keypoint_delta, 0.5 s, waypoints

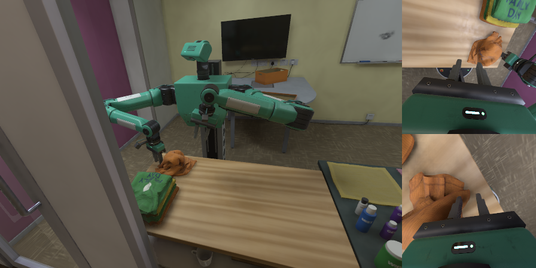R -284 624 862, 1 100 0, -75 0 66, 34. L -33 425 756, -26 96 7, -93 -26 27, 37. Base. Camera 1458, -3 48 88, 100 7 0

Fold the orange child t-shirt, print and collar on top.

R500510498500499500500499500 L500500500 B500500500
